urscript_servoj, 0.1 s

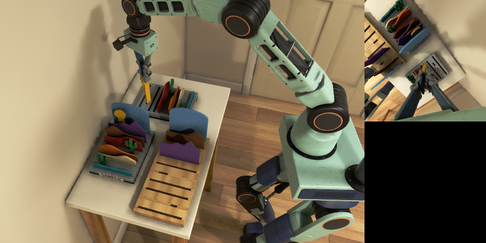R joints 10 41 -24 72 17 71 -86, 566 -246 1012, -1 0 -100, 78 -62 -1, 5. Torso joints 355. Base. Camera 414 662 1823, 1 -65 -76, -100 -3 0
servoj([0.1809, 0.7183, -0.4221, 1.2597, 0.2887, 1.2338, -1.5065])
rq_move(247)
set_torso([0.355])
set_base([0.000, 0.000, 0.0000])

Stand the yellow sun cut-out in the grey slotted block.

servoj([0.2896, 0.7985, -0.3444, 1.1642, 0.2616, 1.2241, -1.8350])
rq_move(255)
